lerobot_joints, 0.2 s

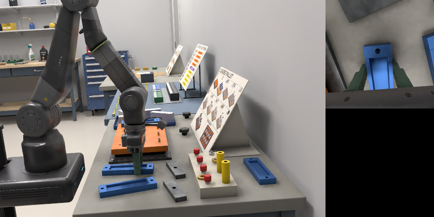R joints 10 33 113 0 34 -5, 393 -125 14, 0 0 -100, -9 -100 0, 49. Torso joints 455. Base. Camera 449 -1183 454, 3 97 -23, 100 -4 -6
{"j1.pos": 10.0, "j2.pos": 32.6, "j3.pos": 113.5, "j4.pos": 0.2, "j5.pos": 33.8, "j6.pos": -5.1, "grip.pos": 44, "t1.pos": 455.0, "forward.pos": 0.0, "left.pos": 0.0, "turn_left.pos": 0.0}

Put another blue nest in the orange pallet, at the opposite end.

{"j1.pos": 10.0, "j2.pos": 32.5, "j3.pos": 113.5, "j4.pos": 0.2, "j5.pos": 33.8, "j6.pos": -5.1, "grip.pos": 33, "t1.pos": 455.0, "forward.pos": 0.0, "left.pos": 0.0, "turn_left.pos": 0.0}
